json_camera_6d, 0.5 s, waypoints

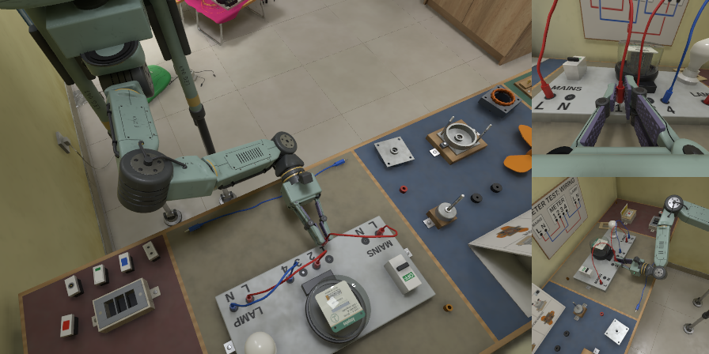R 133 138 785, 40 86 -32, -91 33 -24, 13. Base. Camera 836, -4 -50 -86
{"arm": {"position": [0.133, 0.138, 0.785], "rotation": [0.101, -0.390, -0.915, -0.913, 0.329, -0.242], "gripper": 0.013}, "base": [0.000, 0.000, 0.000]}

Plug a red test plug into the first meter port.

{"arm": {"position": [0.148, 0.166, 0.777], "rotation": [0.013, -0.440, -0.898, -0.934, 0.316, -0.168], "gripper": 0.000}, "base": [0.000, 0.000, 0.000]}
